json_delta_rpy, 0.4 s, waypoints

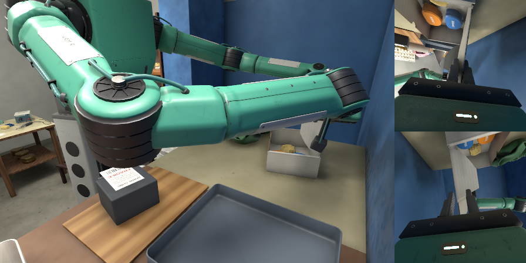R 727 -26 206, 12 86 -50, -99 14 0, 26. L 750 185 168, -6 -86 -51, 100 -7 0, 9. Base. Camera 577 -650 396, -30 88 -37, 95 30 -3

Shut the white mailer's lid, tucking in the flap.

{"right": {"position": {"x": -35.3, "y": 12.1, "z": 51.9}, "rotation": {"roll": -15.6, "pitch": -8.8, "yaw": 19.4}, "grip": 0.55}, "left": {"position": {"x": -16.0, "y": 0.0, "z": -3.4}, "rotation": {"roll": -1.0, "pitch": -10.4, "yaw": -0.1}, "grip": 0.06}}
